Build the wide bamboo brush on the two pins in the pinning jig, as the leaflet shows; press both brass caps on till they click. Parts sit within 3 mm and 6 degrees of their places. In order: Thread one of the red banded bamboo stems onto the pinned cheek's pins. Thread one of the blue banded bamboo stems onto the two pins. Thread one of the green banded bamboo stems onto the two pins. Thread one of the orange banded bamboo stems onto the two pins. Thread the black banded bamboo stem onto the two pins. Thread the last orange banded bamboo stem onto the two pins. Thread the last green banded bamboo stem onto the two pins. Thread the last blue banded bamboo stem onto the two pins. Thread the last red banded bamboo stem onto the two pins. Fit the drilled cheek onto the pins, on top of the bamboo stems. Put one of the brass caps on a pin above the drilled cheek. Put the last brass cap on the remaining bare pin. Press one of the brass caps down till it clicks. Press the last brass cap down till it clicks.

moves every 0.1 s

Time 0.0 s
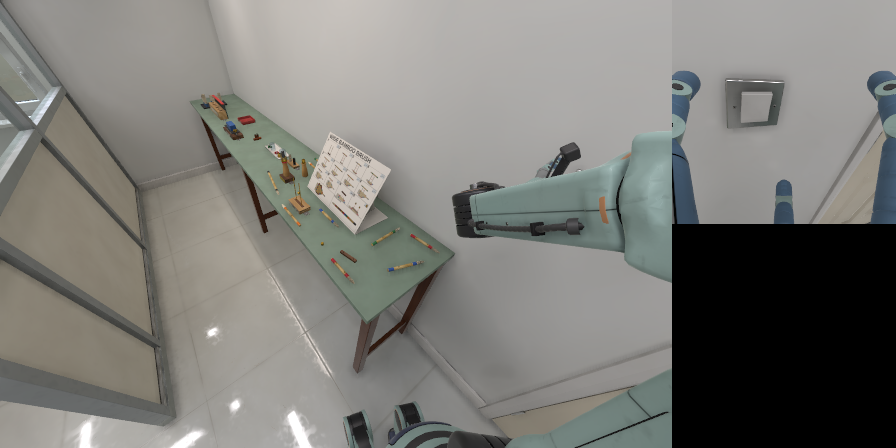C544 R618566337596506529525535410142t500418647i571541647m429541647e548511251

hold
B500501498
B499504493
B498508486
B496512479
B495516472
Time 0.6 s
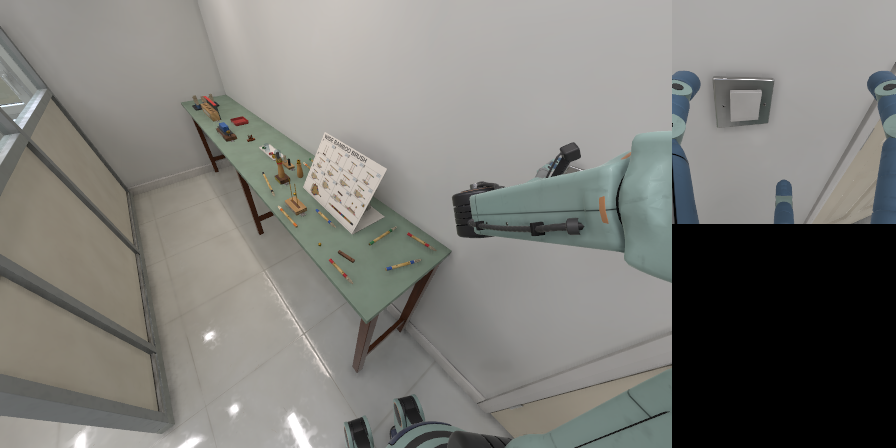C544 R618566337596507529525535410142t500418647i571541647m429541647e548511251

B495520466
B494523460
B494526454
B493528449
B492531444
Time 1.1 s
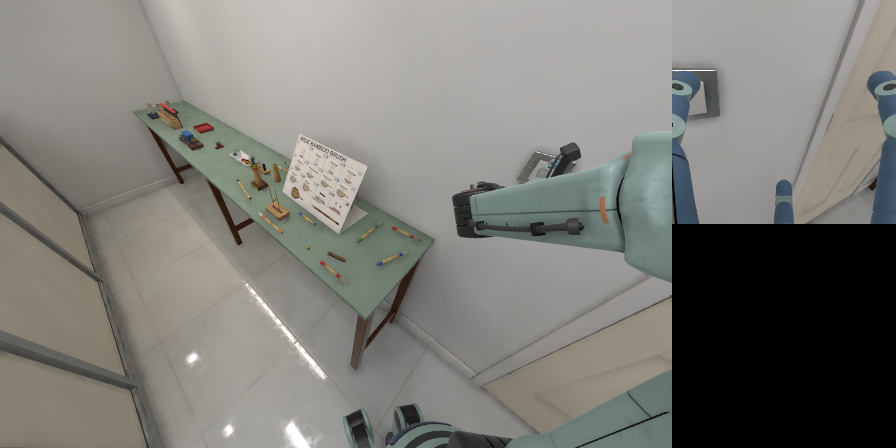C544 R618566338596507529525535410142t500418647i571541647m429541647e547511251

B492533441
B492535438
B492537435
B491538434
B491539433
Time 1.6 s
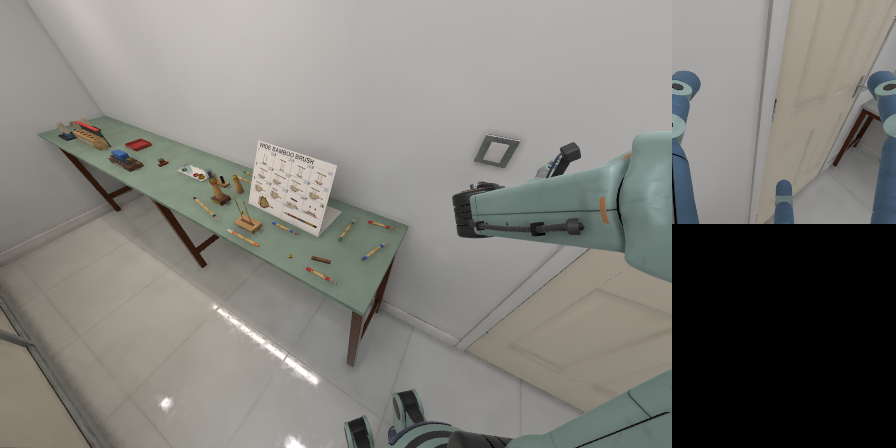C544 R618566338596507529525535410142t500418647i571541647m429541647e548511251

B491538433
B491538432
B491538434
B492537436
B492535439
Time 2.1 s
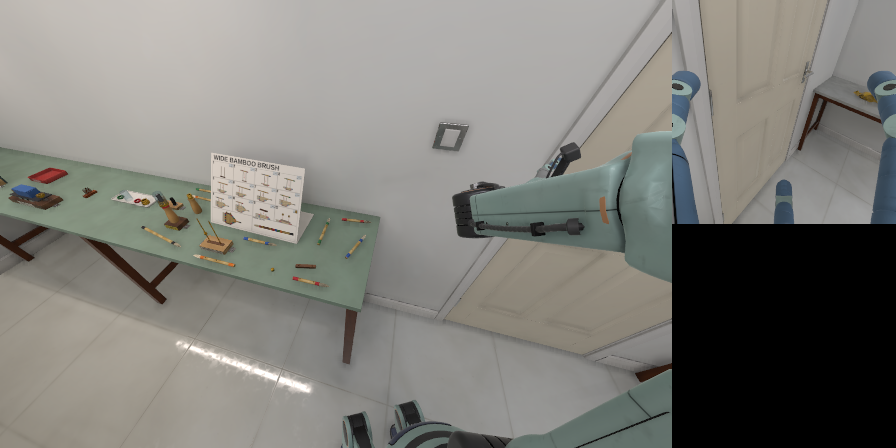C544 R618566338596506529525535410142t500418647i571541647m429541647e548511252

B492532442
B493530447
B493528451
B494524456
B494521461
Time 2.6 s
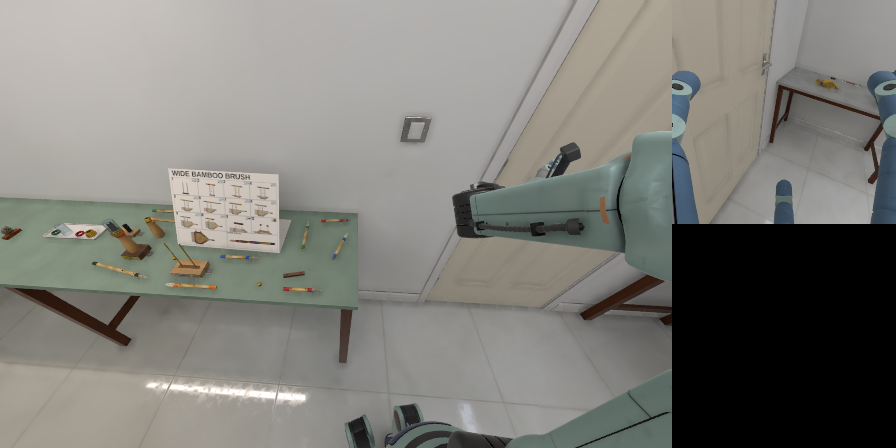C544 R618566338596506529525535410142t500418647i571541647m429541647e549510251

B495518468
B496515474
B497511481
B498507488
hold
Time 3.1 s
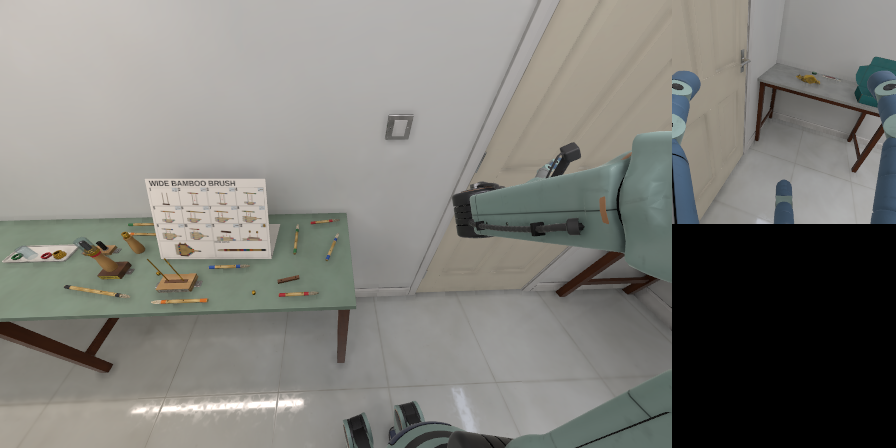C544 R618566337596506529525535410142t500418647i571541647m429541647e549510251

B500501499
B501504499
B502507498
B502511498
B502514497
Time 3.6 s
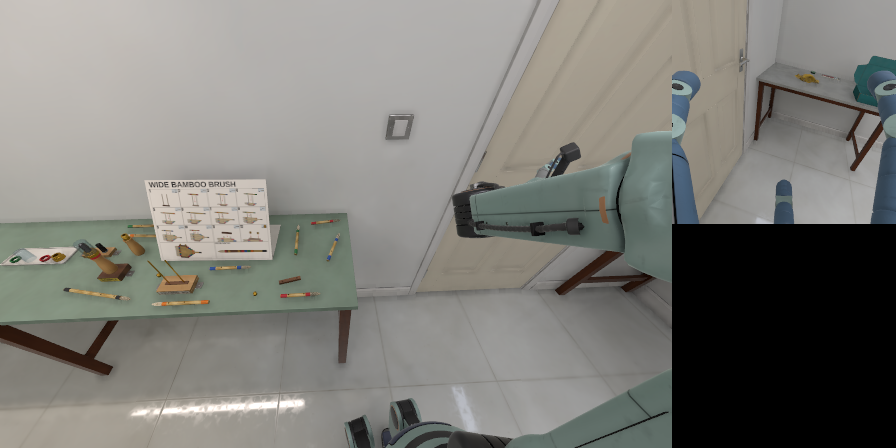C544 R618566337596507529525535410142t500418647i571541647m429541647e548511251

B503517496
B504519495
B505521495
B505524494
B505527494
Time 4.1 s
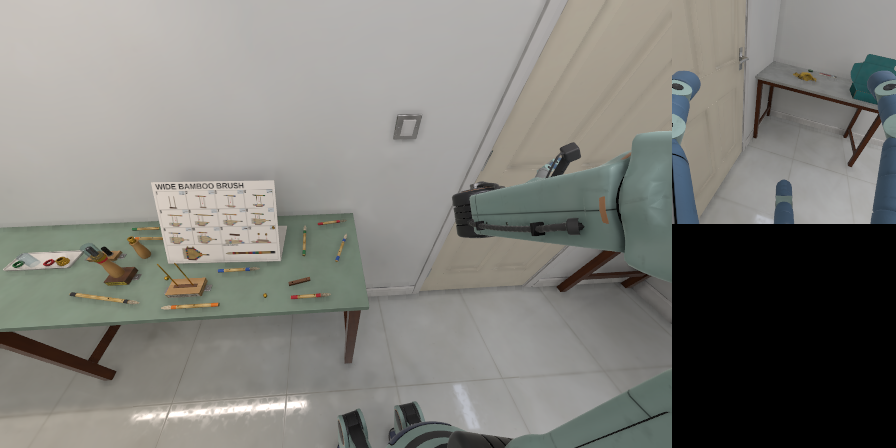C544 R618566337596507529525535410142t500418647i571541647m429541647e548511251

B506529493
B506531492
B506532492
B507534492
B508535492
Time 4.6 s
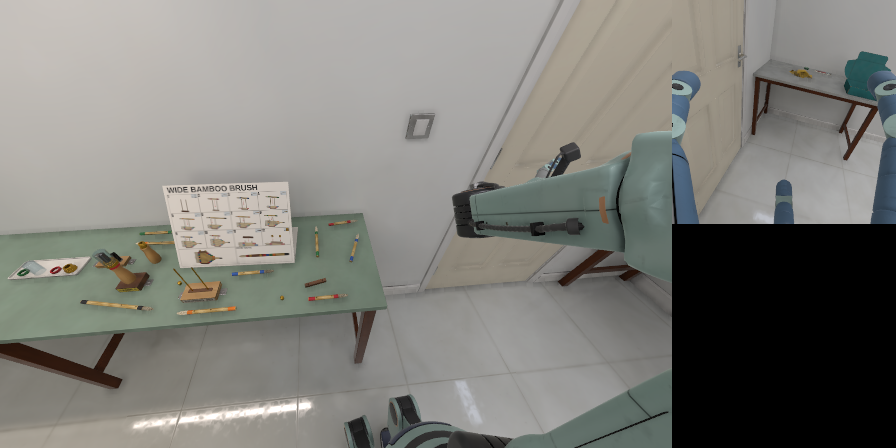C544 R618566338596506529525535410142t500418647i571541647m429541647e548511251

B508537491
B508538491
B507539491
B507538491
B508538491
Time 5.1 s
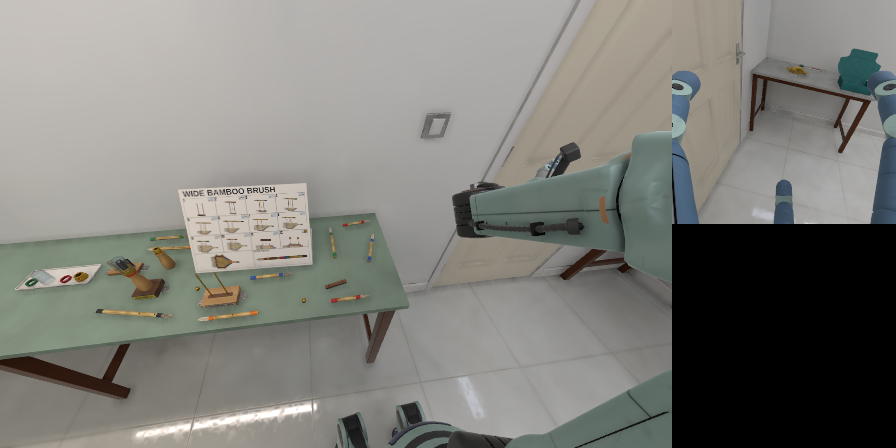C544 R618566338596506529525535410142t500418647i571541647m429541647e548511251

B508538491
B508539491
B508538491
B508537491
B507535491
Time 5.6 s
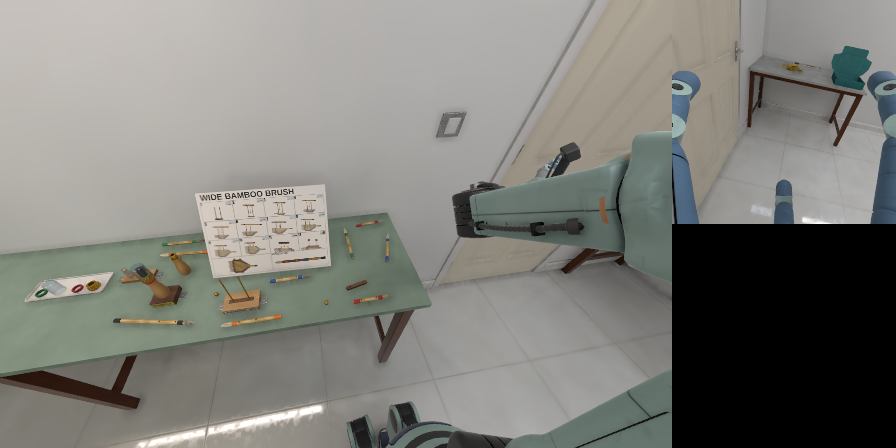C544 R618566338596506529525535410142t500418647i571541647m429541647e548511251

B507534492
B507533492
B506532492
B506529493
B506527494
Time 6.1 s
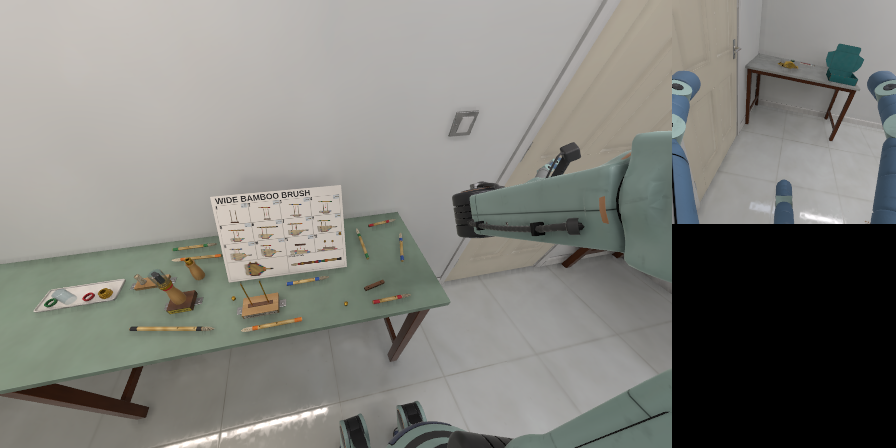C544 R618566338596506529525535410142t500418647i571541647m429541647e549510251

B505524494
B504522495
B504519496
B503517496
B503514496
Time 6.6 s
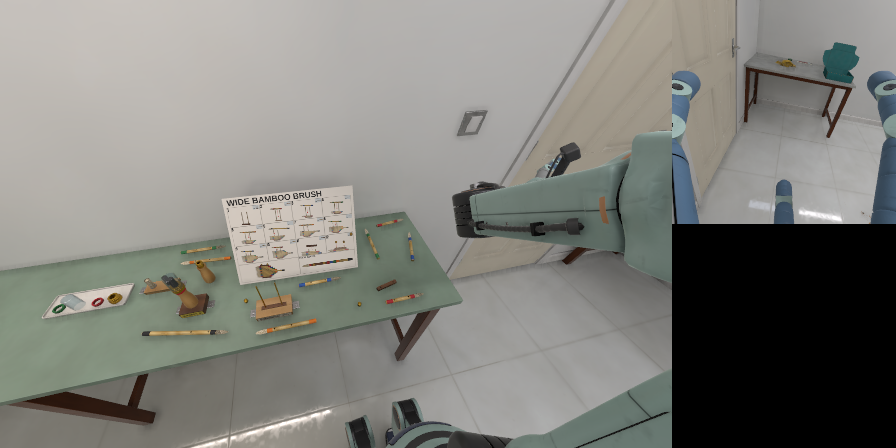C544 R618566337596506528525535410142t500418647i571541647m429541647e548511251

B502511497
B501507498
B501504499
hold
hold
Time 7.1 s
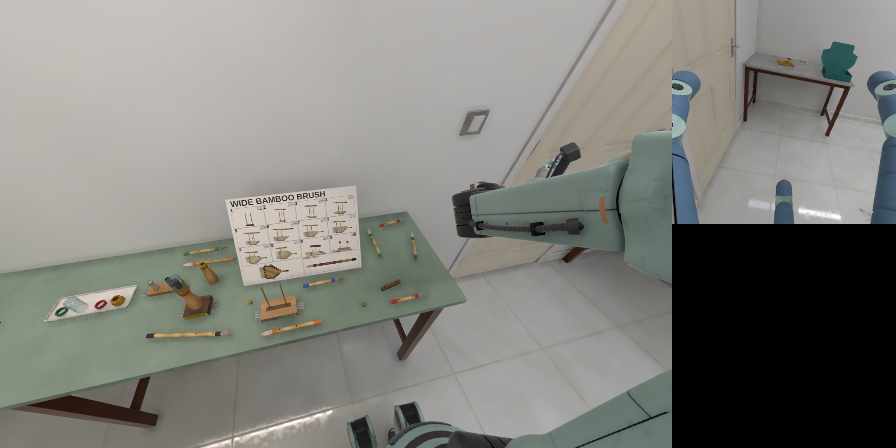C544 R618566337596506529525535410142t500418647i571541647m429541647e548511251

hold
hold
hold
hold
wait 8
R500501500t500501500i499500500m501500500
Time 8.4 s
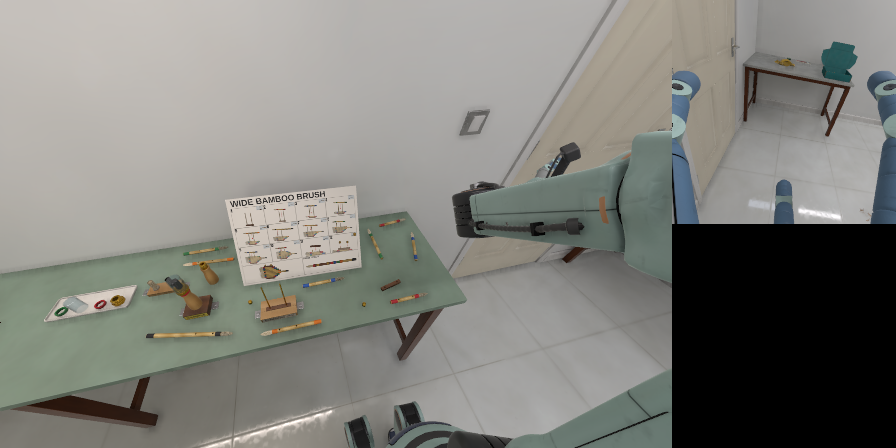C544 R618566337596506529525535410142t500418647i571541647m429541647e548511251

R500504501502501502500t500512500i490494500m510494500
R501508502505503505500
R502514504508505509500t500511499i491495499m509495499
R501519505511506513500t500507499i491495499m509495499
R500523506513508514500t500506500i490495500m510495500
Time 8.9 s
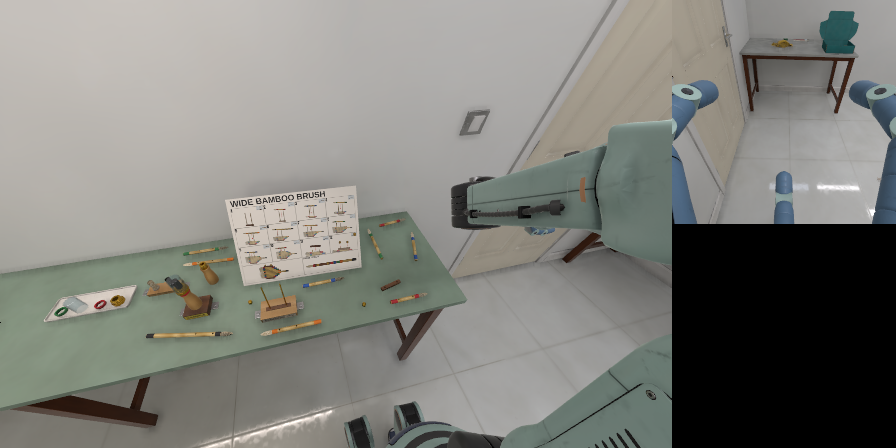C544 R618574339596518522510550414115t500434646i556533646m444533646e549511256

R499525507514509515500t500505500i490494500m510494500
R498526508515509515500t500505500i489494500m511494500
R497526508516510515500t500507500i490494500m510494500
R496526508515511515500t500508500i490494500m510494500
R494527509515511515500t500509500i490494496m510494496
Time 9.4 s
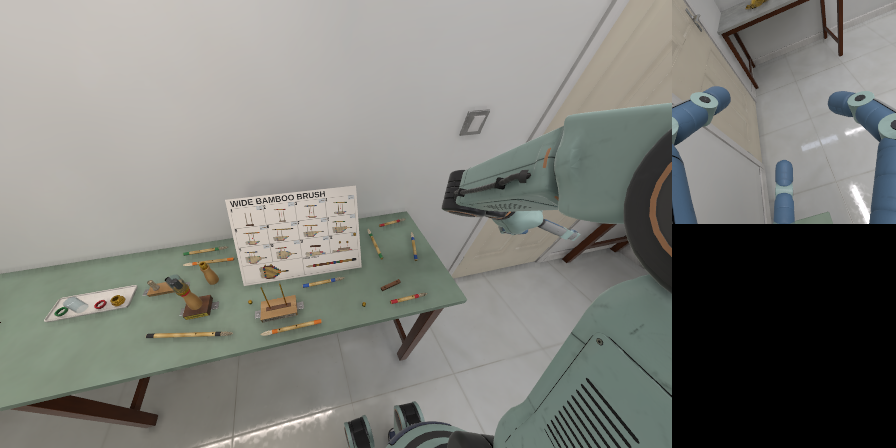C544 R617589343591540512478571433085t500444647i541524646m459524647e550513265

R492527511516512515500t500509500i490494492m510494492
R491527511516513515500t500509500i488493487m511494488
R489527512516514515500t500510498i489494490m511494490
R488527513516514514500t500512493i490494494m510494494
R487526513515515514500t500512489i491495497m509494497
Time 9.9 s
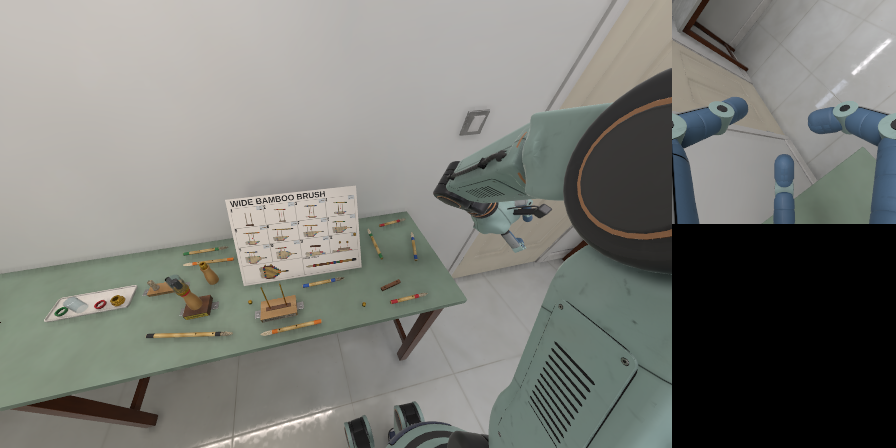C544 R610605349579561505444576467048t500460642i524514633m475514634e551516275

R486526514515516514500t500512489i495497499m506496499
R486526515515516514500t500510492i495497499m505497499
R485525516516516514500t500508496i497498500
R483524517515517514500t500506499
R482524518514518514500t500505500
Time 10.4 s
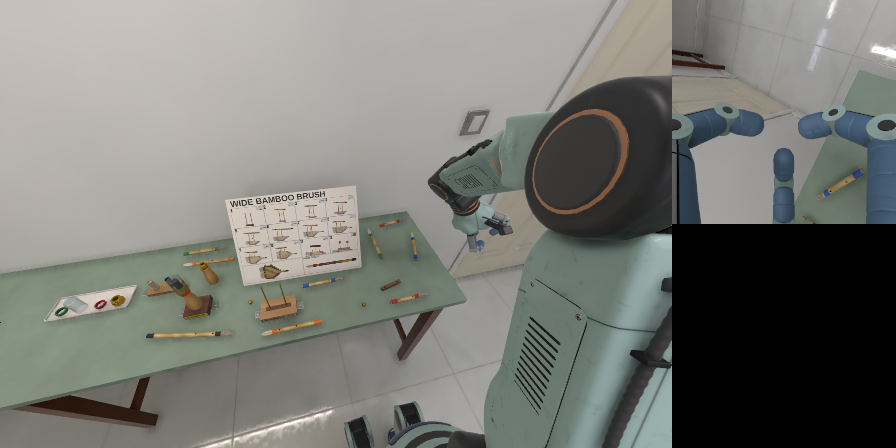C544 R601619358562579502422561509030t500474633i518511632m481511632e553521285

R482523519515519514500t500505500
R482522520515519513500i499499499m501499499
R482522521514520513500t500505498i495497497m505497497
R481521521513520514500t500501499i497499499m502499499
R481519522512520514500t500500501i501501501m499501501
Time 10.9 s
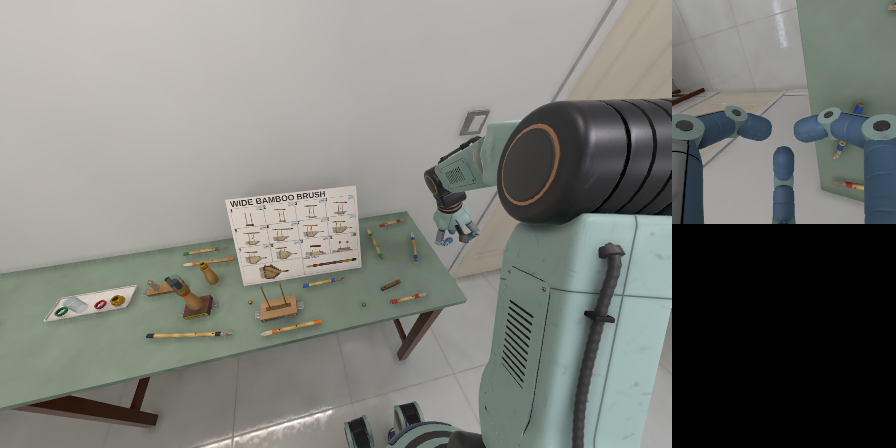C544 R590632369541591505422533553021t500480631i515509631m484509631e554526294

R481518523512521513500t500499501
R481518524512521513500
R481517524512521514500
R482516525511522514500
R483515525511522513500
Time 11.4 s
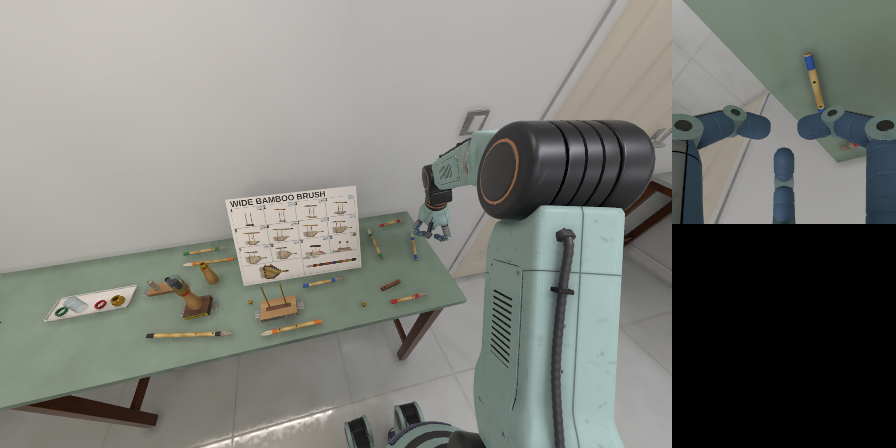C544 R579641383521597511448501585025t500479632i518511632m482511632e555533303

R483514525510522513500
R483513526510522514500
R484512527509522514500
R485511526508523514500
R486510526508523514500
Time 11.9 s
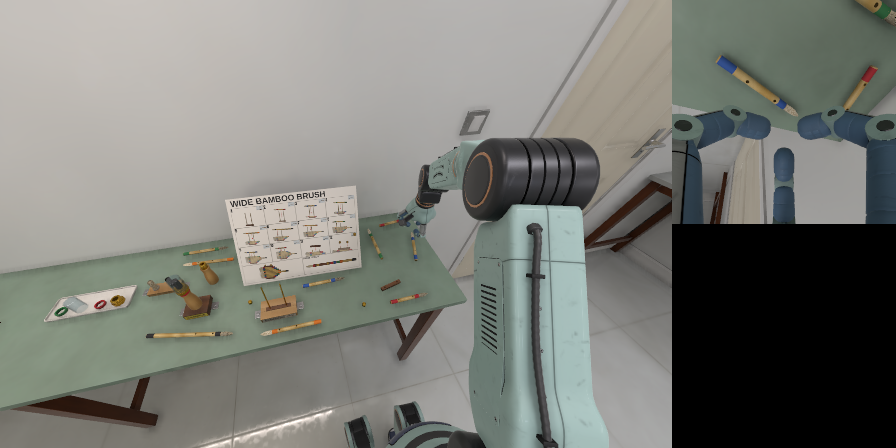C544 R569648398503597522492478597026t500479632i518511632m482511632e557541311

R487510526508522514500
R489509526508522514500
R491508526507523514500
R492507526506523515500
R492507526506522515500
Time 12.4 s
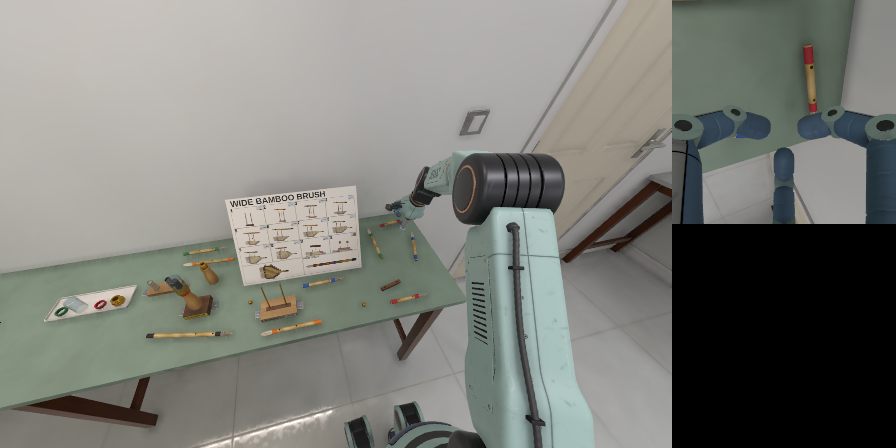C544 R563652413490593535540471587026t500479632i518511632m482511632e558549317

R492506523506520514500
R493506521505518513500
R495504515503513509500
R497503510502508506500
R498501504501504503500
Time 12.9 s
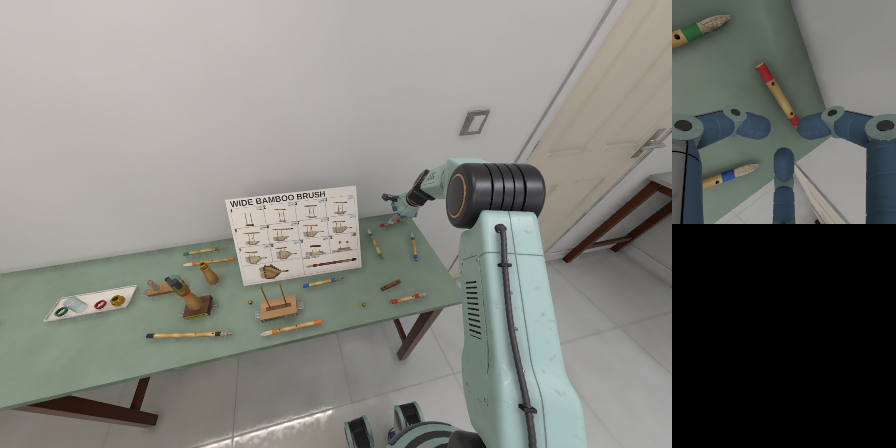C544 R559655422484588544566476571026t500479632i518511632m482511632e559555321

R500500501
hold
hold
Ri492495502
Ri495497503
Ri497498504
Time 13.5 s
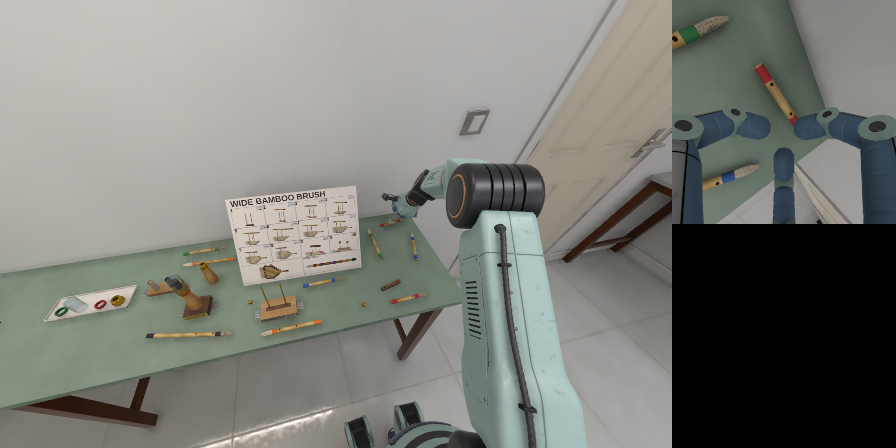C544 R559654422484588544566477571022t500479632i514508635m482511632e559555321

Ri502501505
Ri504502505
Ri504502505
Ri505503505
Ri505503505
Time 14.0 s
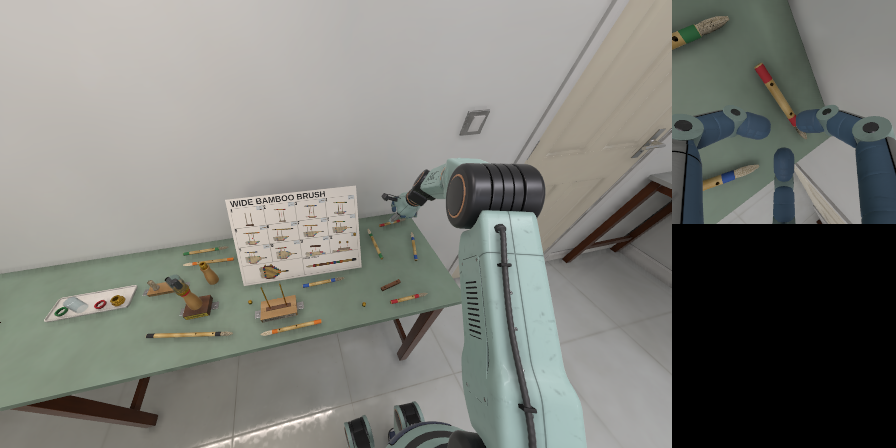C544 R559654422484588544566476571026t500479632i518511642m482511632e559555321

Ri505503504
Ri503502503
hold
hold
R499507502
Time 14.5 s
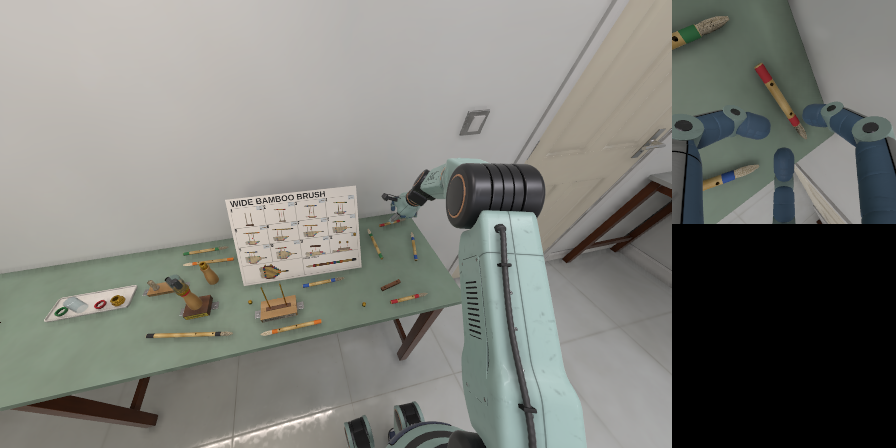C544 R559655422484588544566476571030t500479632i523513647m482511632e559555321

R499516505
R499524509500499500500
R499529511
R498530511
R498528510501500501500
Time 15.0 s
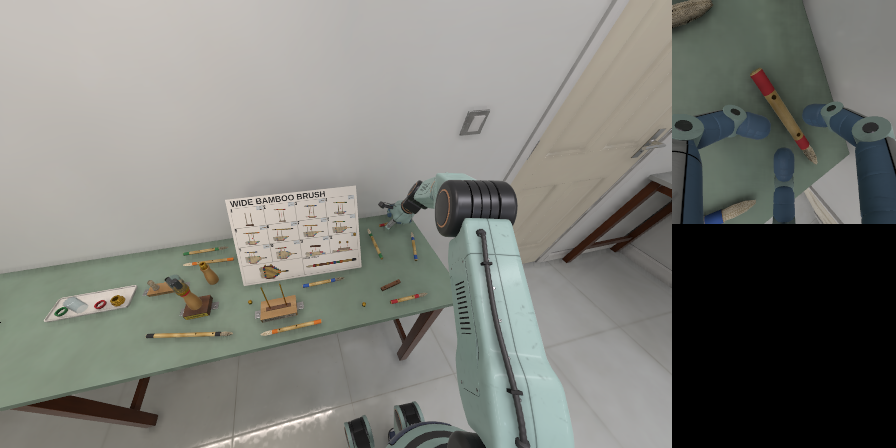C544 R558669427484589544566477572030t500479632i523513647m482511632e559566327

R499522507
R500514504
R499506502
hold
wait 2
Ri494497501
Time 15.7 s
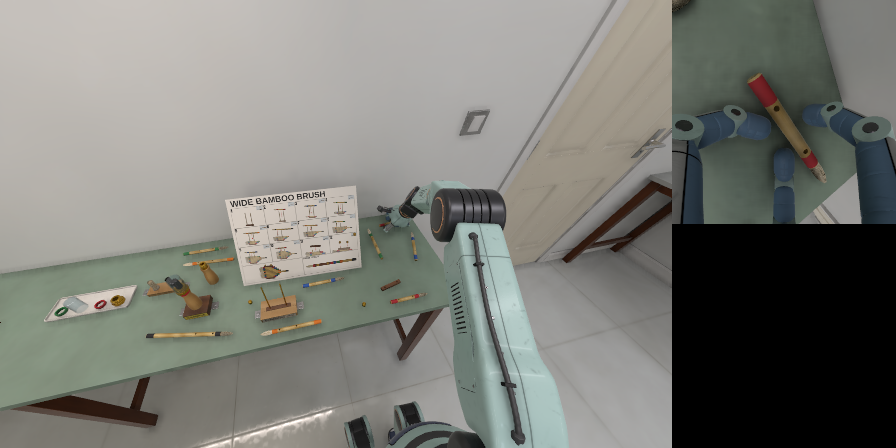C544 R558674429483588544566477572029t500479632i523513647m482511632e560572329

hold
Ri494497501
Ri493496500
Ri492495499
Ri492495498
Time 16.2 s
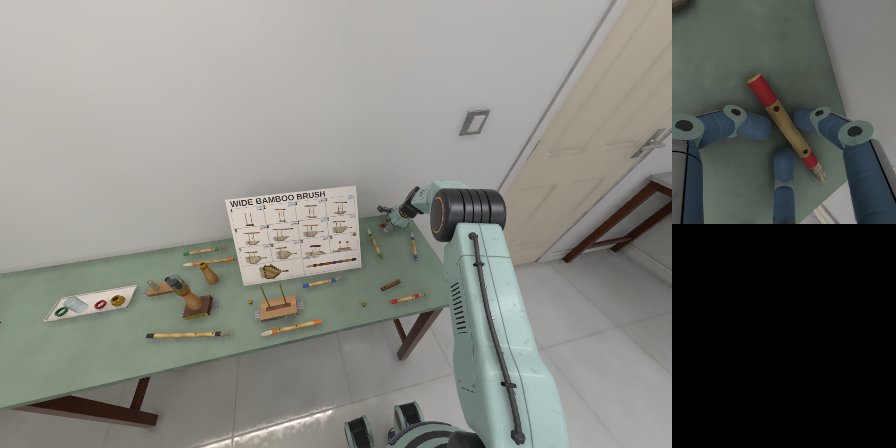C544 R558674429483588544566477572023t500479632i515509648m482511632e560572329

Ri491494497
Ri491494496
hold
hold
R501495500
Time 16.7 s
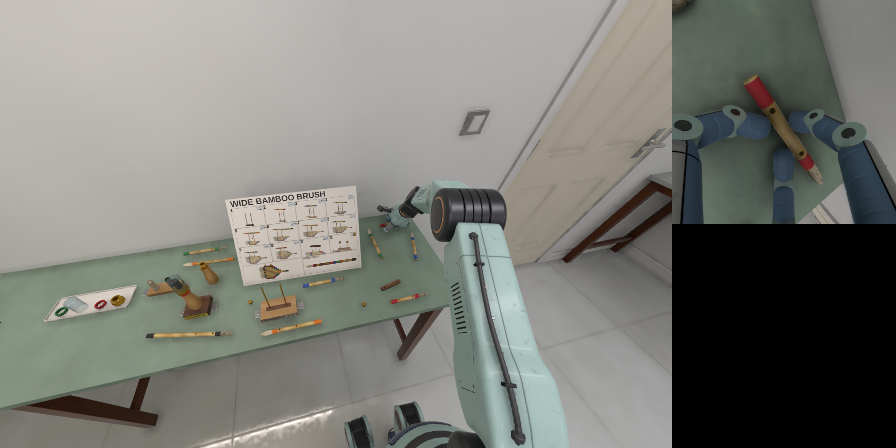C544 R558674429483588545566477571021t500479632i511507647m481510632e560572329

R501487499
R501479497i495497497m501501500
R502475494
R502478494
R501485496
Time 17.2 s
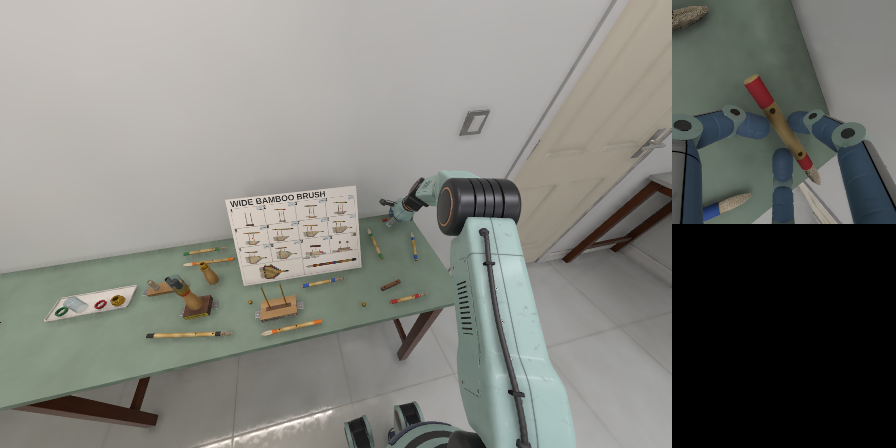C544 R559663427483588544566477571020t500479632i511506647m481510632e560564326

R500493498
hold
hold
R497497495500497498500
R493493487501494496500
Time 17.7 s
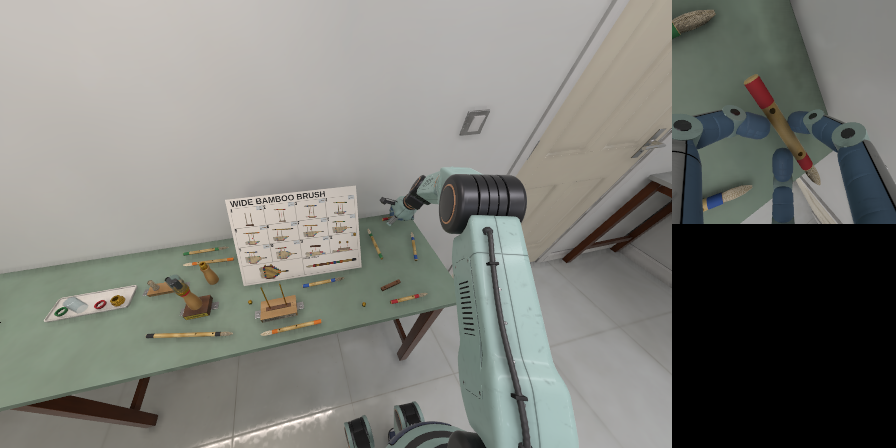C544 R558661425483588544564476573020t500479632i511506647m481510632e559561325

R488487478501491494500
R484482469501487492500
R480478463501484490500
R477476459501483488500
R477475457501482488500
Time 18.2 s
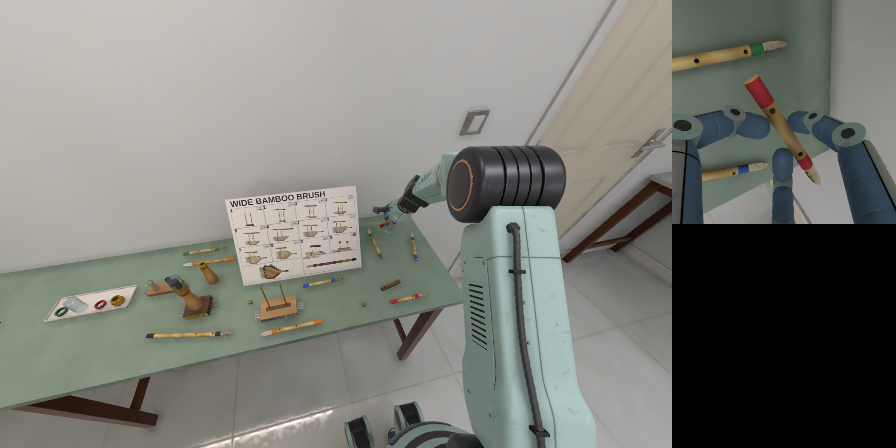C544 R549651408487589543539464585020t500479632i511506647m481510632e553543313

R476475457500481489500
R475476457500481489500
R474477457500480488500
R472478458500478488500
R471479459500478489500
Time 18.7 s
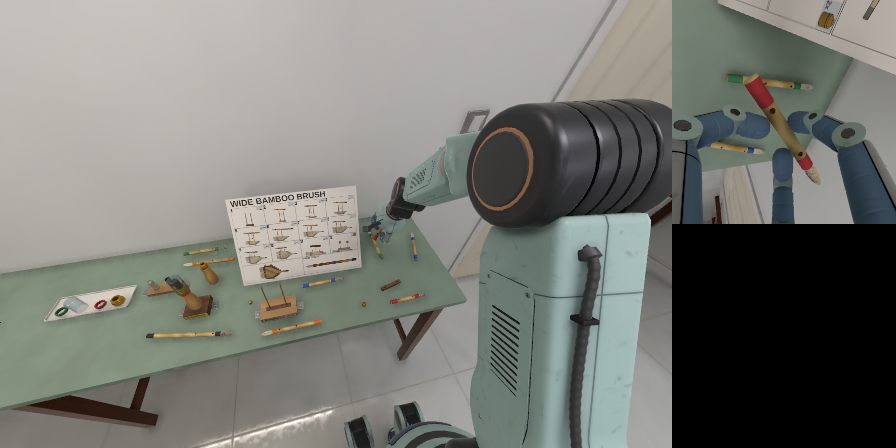C544 R536638384491591541497458591020t500479632i511506647m481510632e546525293

R469481460500477490500
R468484462499476490500
R467487465499475491500
R467489468500475492500
R466491470500476493500
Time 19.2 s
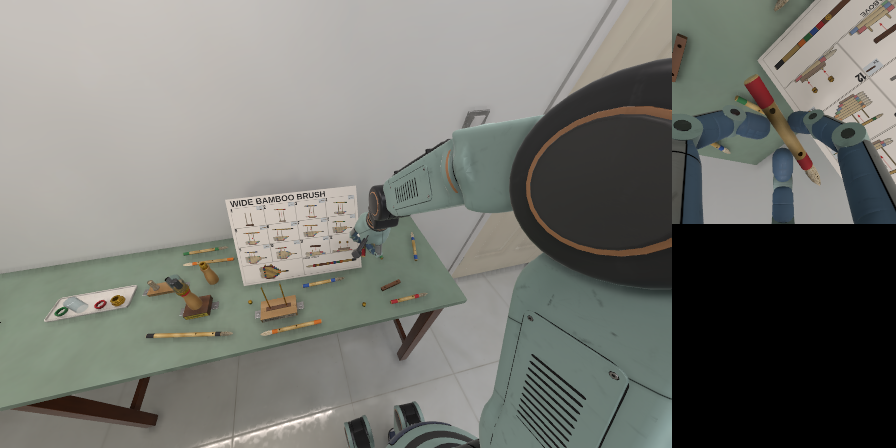C544 R519630363489592538449462577020t500479632i511506647m481510632e544517276

R466493471500476493500
R466494473500475494500
R466495474500475494500
R466496475500476494500
R465496478499476494500
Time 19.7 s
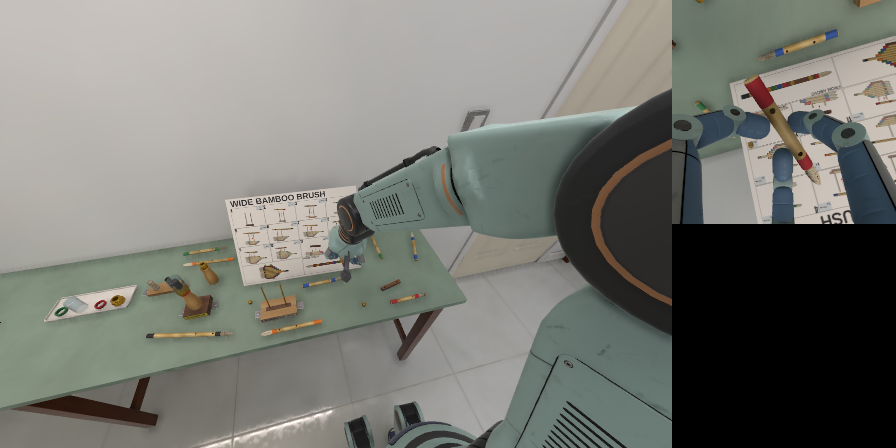C544 R501627348485593533416470545020t500479632i511506647m481510632e543514268

R465497480498475494500
R465499482496476493500
R465499485494476493500
R466500489493476493500
R467501491492477493500
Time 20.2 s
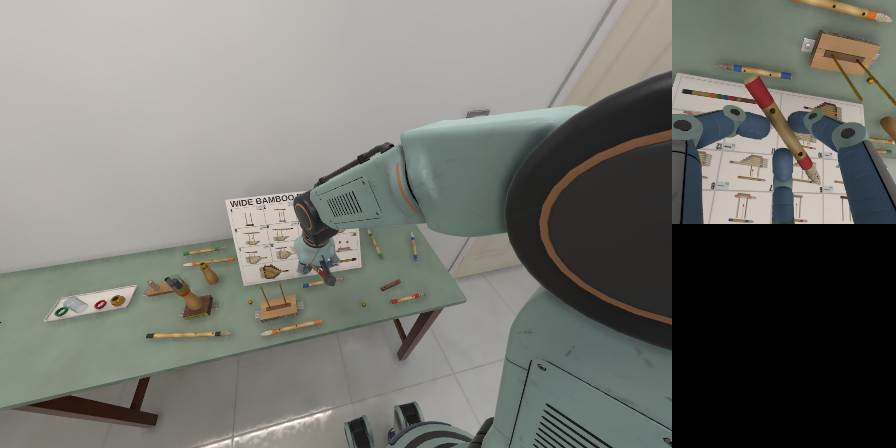C544 R482626338486597518401485503020t500479632i511506647m481510632e537516272

R467501493490478494500
R467502496488478494500
R468503499487479494500
R469504500486479495500
R470504501485479496500
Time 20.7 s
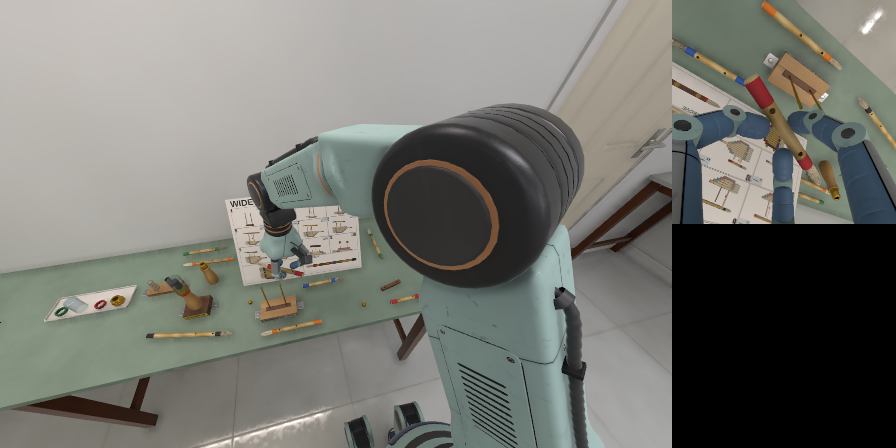C544 R465627335496600491407493465020t500479632i511506647m481510632e522527285

R470504501485480498500
R470504501484481499500
R472504501485482499500
R475504501487484500500
R482503501490489501500
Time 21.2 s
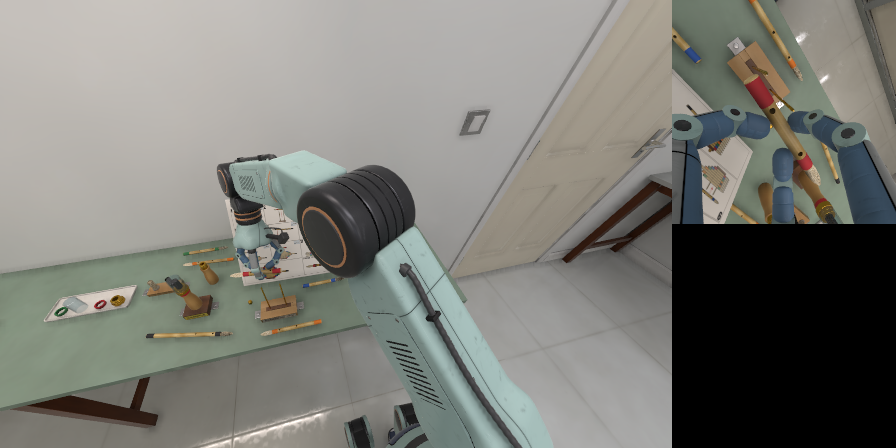C544 R451628335506594466423483439020t500479632i511506647m481510632e504547299

R489502501493494501500
R495501500497497500500
R498500500499499500500
R500500500
hold
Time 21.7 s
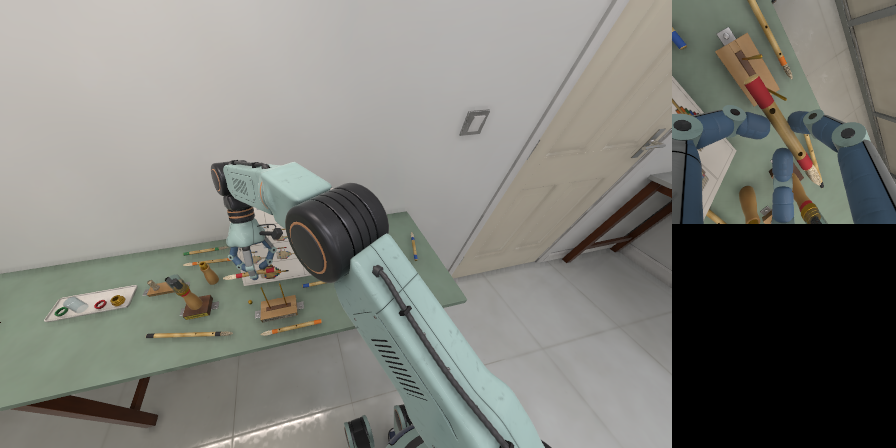C544 R446629335509591459428477434020t500479632i511506647m481510632e501554302

hold
hold
R506503497501500500500
R512506494
R516507493502500500500
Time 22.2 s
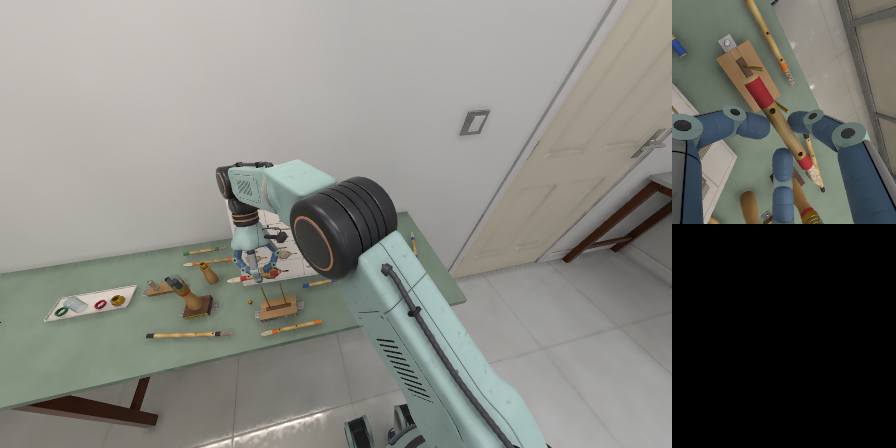C544 R450631333509591460428478434020t500479632i511506647m481510632e502551300

R518509492502500500500
R515510493
R510510496501500500500
R504509499
R501507500
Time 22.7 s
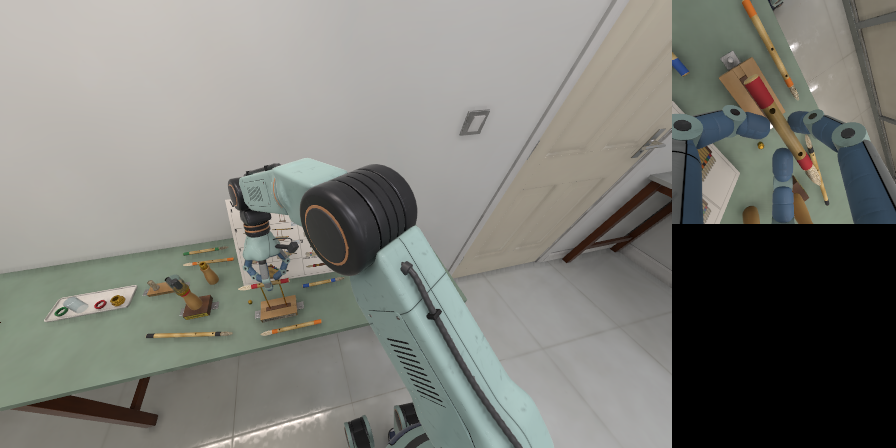C544 R455636331509592462428479433020t500479632i511506647m481510632e506545298

R500506500
R500505500
R500503500
hold
hold
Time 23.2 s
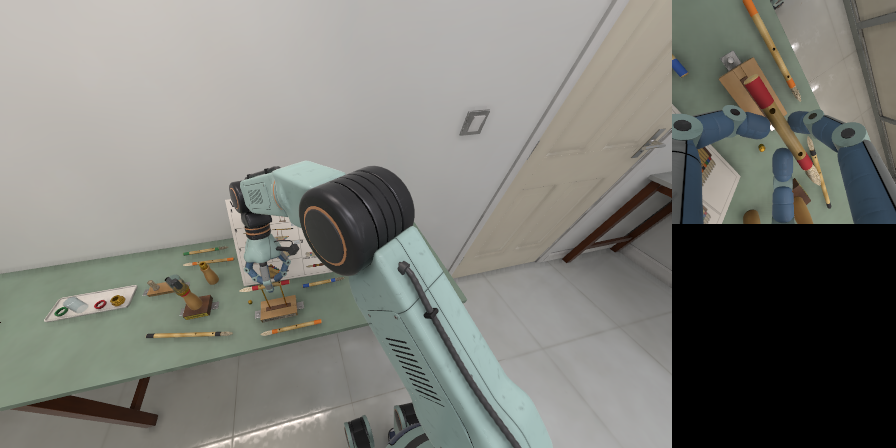C544 R455637331509592461428479433020t500479632i511506647m481510632e506546299

R500508500
R500516500
R500523500
R500527500
R500529500
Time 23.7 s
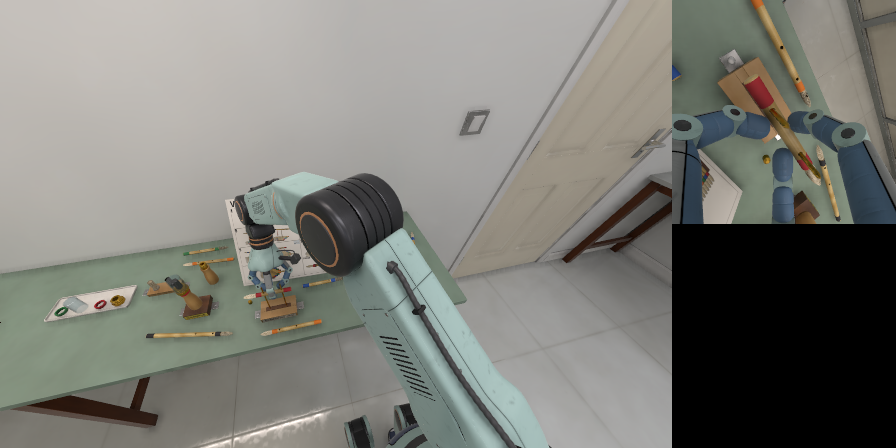C544 R455648331509592461428479433020t500479632i511506647m481510632e504550301

R500529500
R500529500
R500529500
R500527500
R500523500
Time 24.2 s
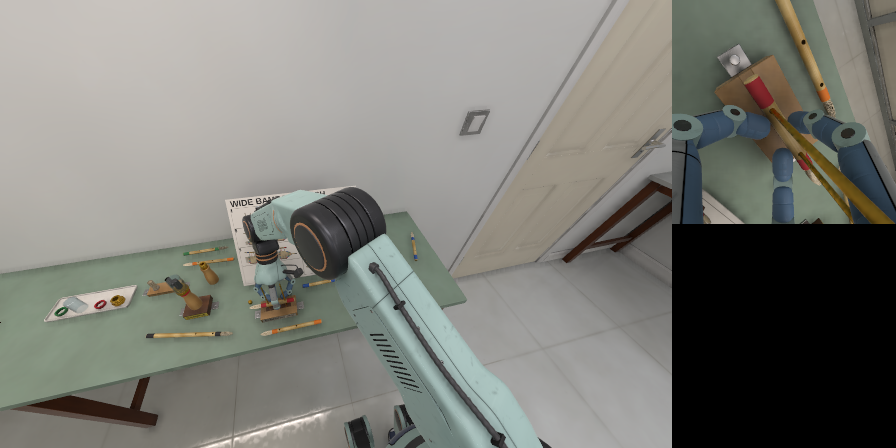C544 R455664331509592461428479434020t500479632i511506647m481510632e501557305

R500516499
R500509500
R500504500
hold
hold
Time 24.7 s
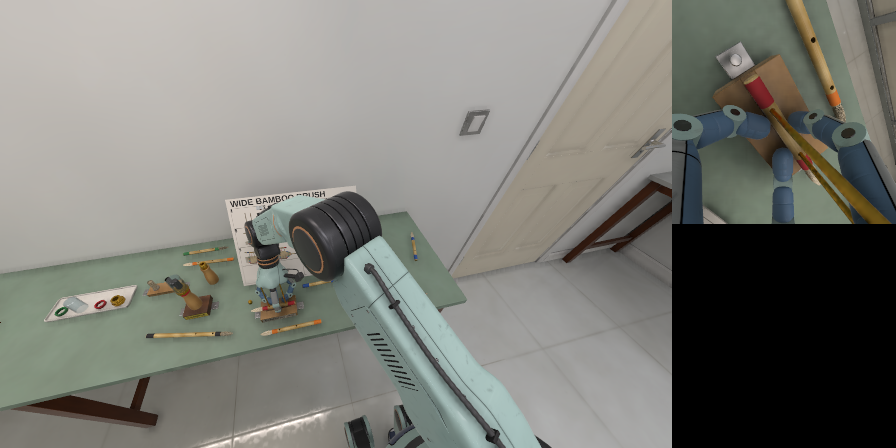C544 R455667331509592461428479433020t500479632i511506647m481510632e500560306

R500501500i506503499
hold
Ri506503499
Ri507504500
Ri507505501
